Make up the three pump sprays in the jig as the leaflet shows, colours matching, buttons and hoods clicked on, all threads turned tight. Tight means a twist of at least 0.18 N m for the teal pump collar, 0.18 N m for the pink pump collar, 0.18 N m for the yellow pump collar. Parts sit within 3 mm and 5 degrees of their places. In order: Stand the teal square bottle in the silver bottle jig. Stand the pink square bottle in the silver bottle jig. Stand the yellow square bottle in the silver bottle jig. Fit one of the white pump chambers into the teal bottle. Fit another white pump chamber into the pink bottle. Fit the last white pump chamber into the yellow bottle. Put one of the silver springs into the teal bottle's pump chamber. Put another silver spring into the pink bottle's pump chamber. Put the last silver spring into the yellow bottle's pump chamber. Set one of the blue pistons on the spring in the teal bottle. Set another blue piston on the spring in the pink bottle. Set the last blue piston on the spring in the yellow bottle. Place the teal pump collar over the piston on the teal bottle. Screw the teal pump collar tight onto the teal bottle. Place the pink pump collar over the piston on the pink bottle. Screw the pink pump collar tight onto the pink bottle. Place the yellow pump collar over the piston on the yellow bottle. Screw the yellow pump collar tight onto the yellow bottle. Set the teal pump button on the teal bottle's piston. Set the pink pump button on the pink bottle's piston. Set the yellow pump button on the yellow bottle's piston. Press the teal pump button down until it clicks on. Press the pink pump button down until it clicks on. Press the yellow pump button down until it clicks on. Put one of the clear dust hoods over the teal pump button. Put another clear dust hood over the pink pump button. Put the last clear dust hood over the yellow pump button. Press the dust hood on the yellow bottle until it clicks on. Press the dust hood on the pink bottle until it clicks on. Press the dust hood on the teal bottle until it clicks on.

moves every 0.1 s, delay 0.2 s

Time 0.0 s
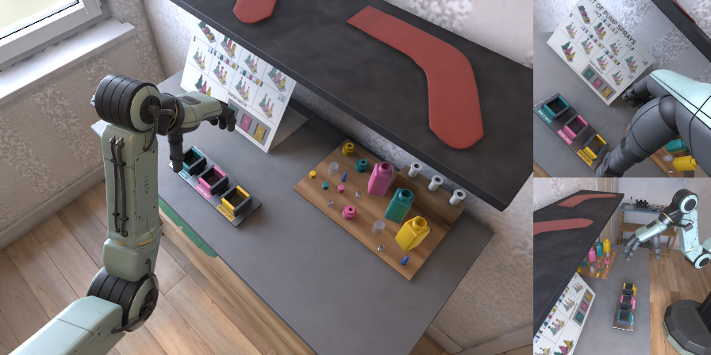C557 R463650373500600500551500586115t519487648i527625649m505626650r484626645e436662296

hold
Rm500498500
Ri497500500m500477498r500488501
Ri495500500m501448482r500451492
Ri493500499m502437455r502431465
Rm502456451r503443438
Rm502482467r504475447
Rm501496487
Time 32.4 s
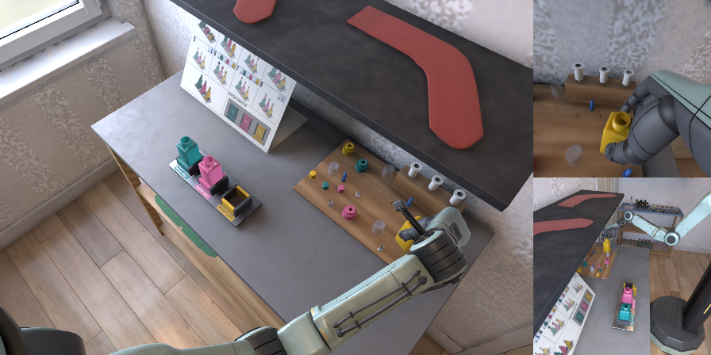C557 R587697345485592536591498542037t519517649i519594650m508553590r487548579e496666269

Rt501504500i500496500
Rt501505500i500495500
Rt500505500i500494500
Rt500504500i500494500
Rt500504500i500494500
Rt500504500i500494500
Rt500505500i501493500
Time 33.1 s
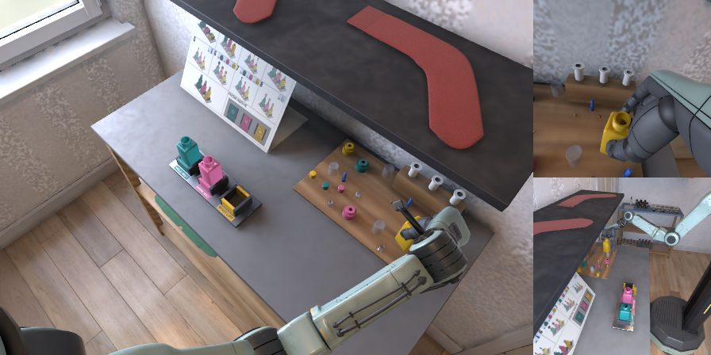C557 R587697345485592536591498542027t519523649i520587650m508553589r487548579e496666269

Rt500503499i500496499
Rt500507499i501493498m500500497r500500498
Rt501511498i502489497m500499496r500500496
R497492501
R490478501t501512498m500500496r500500497
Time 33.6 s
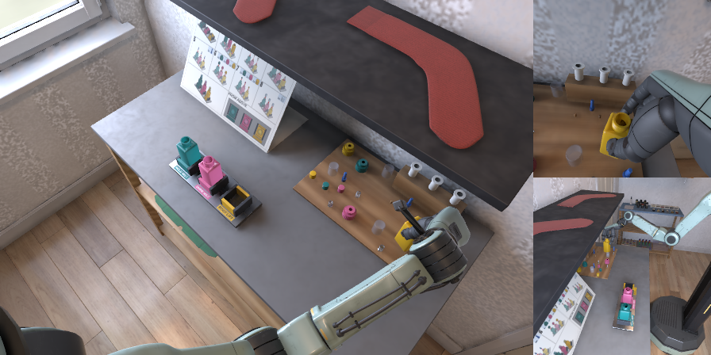C557 R587697345485592536591498542024t519525649i520583650m508553588r487548578e496666269

R479470503499498500500i501490498m500500496r500500497
R466470506498496501500m500500496r500500497
R456476510497495501500t501511498m500500496r500501497
R451486513496494501500m500500496r500501497
R449493516496494501500
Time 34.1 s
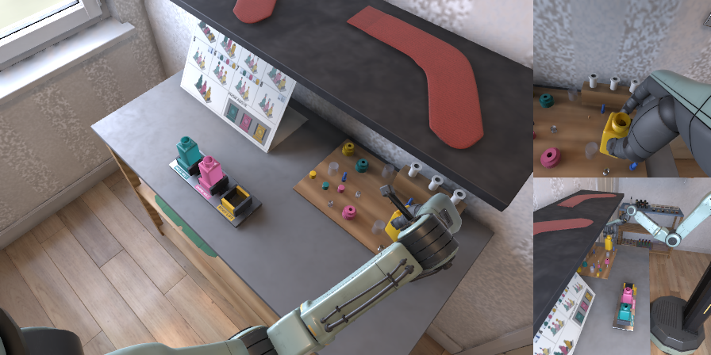C557 R573684348484593533589499546023t519525649i520583650m508552581r487549572e491668270

R449497517497495501500m500501497r500501497
R449498517497495502500
R449500517497494502500
R449500517497494501500m500501499r500502499
R449500518497495501500
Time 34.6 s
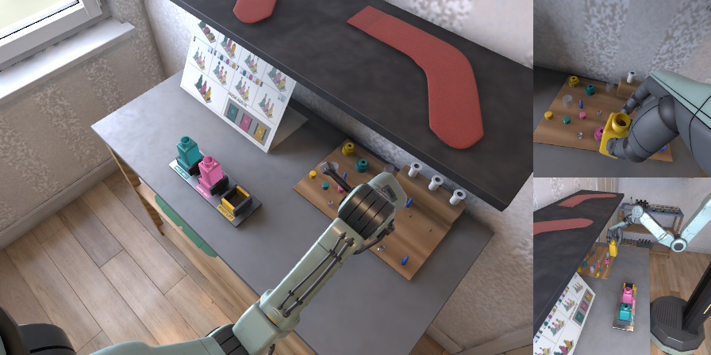C557 R545682356480595525584503554024t519525649i520583650m508553576r487550568e480671271

R449500518497495501500
R450501517497495501500
R450501517498495502500
R450500517498495502500
R450500517497495501500
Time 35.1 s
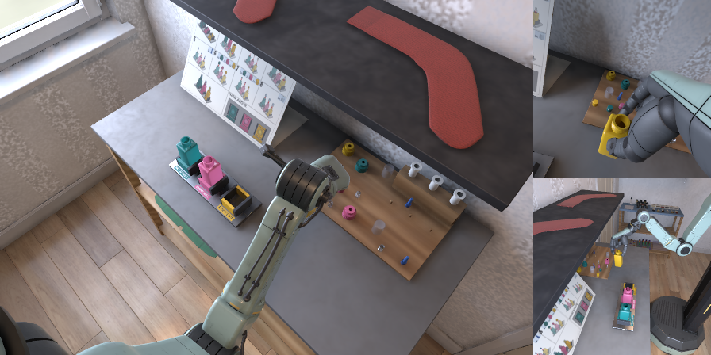C557 R517682366477596518579507561024t520525649i520583650m508554576r487552567e470673272

R450501517497495501500
R450502517497494501500
R450503517497494501500
R455505515498496501500
R463507512499498501500
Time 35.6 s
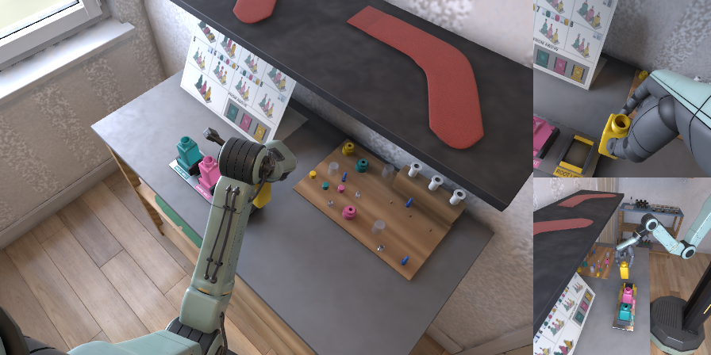C557 R492683374475596511573511568024t520525649i520583650m508554576r487552567e465673275

R475506508
R490502504
hold
hold
hold
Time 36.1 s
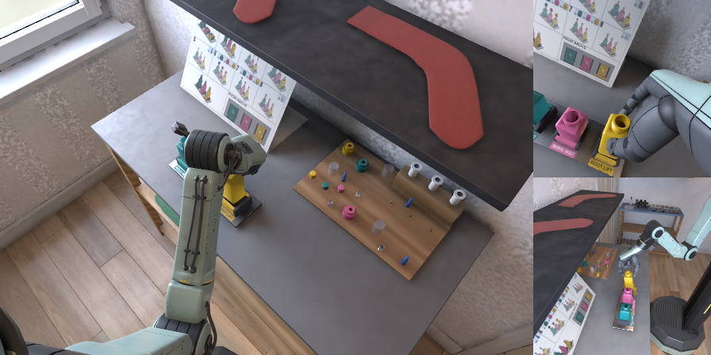C557 R478685379474596509571513569024t520525649i520583650m508554576r487552567e461672278

R500499500500500499500
R500498500499500498500
R500500500499500498500
R501502501
R501504501
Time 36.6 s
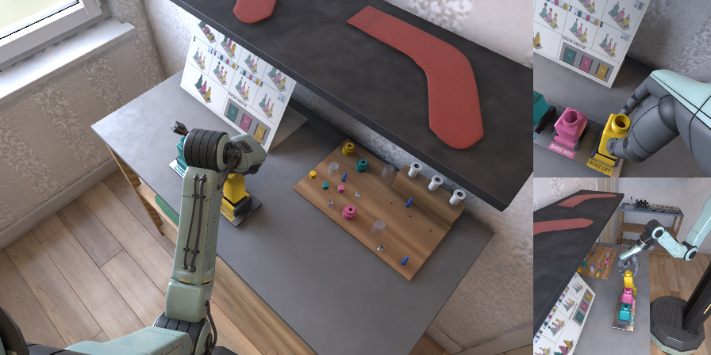C557 R478685379476597508571512569024t520525649i520583650m508554576r487552567e461672278

R500504502
R500503504t502511498
R500502506500500499500
R500503504
R500505500502500500500
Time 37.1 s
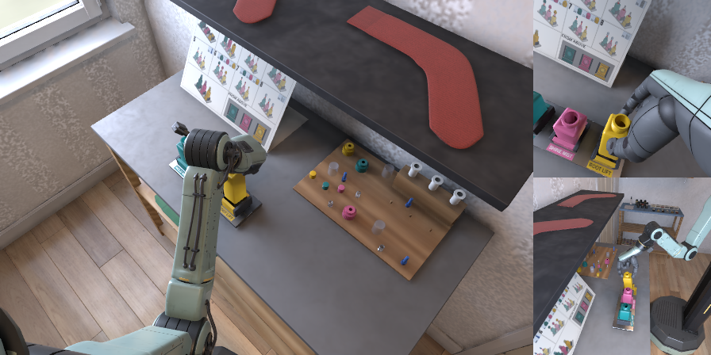C557 R478687380476597508571512569024t520525649i520583650m508554576r487552567e460672278

R501508494506500500500
R501511489510500500500
R501514484513500500500
R501514483514500499500
R500511488510500499500
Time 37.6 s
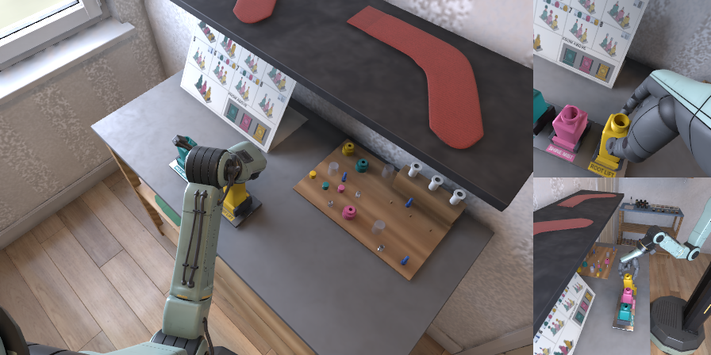C557 R478691378476596517571505570024t521525649i520583650m508554576r487552567e459674271

R500507496
hold
hold
hold
hold
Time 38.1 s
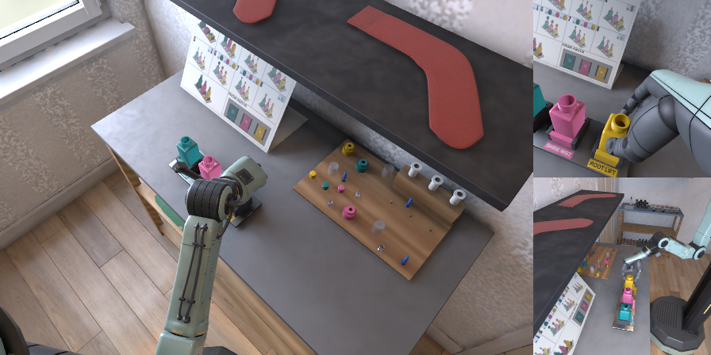C557 R478695375477593527571497571024t521525649i520583650m508554576r487552567e457676256

hold
R500501500t500508499i501492499
Rt500503500i500497500
Rt500499500i500500499
Ri500501500
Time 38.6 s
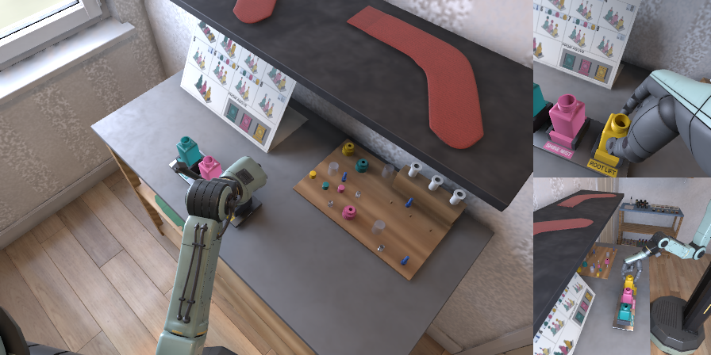C557 R478695375477593528571497571025t521525649i520584650m508554576r487552567e457676256

R500500500t500499500i500501500
R500497500i500501500
R501486499t500497500i500503500
R504476497500501501500t500494500i500508500m500499504r500498503
R517476493501502501500t499495500i500507500m500499507r500497507
